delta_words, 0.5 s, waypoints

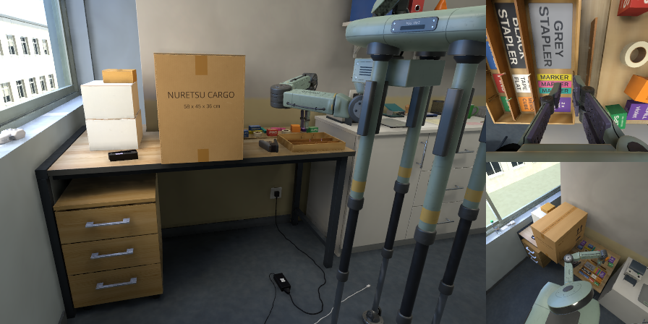R 357 354 1661, 1 100 -1, -25 1 97, 20. Base. Camera 1194, 1 33 94, 100 -2 0

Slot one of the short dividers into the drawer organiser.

R left 46 down 2 away 40 tipaway 0 B500500500
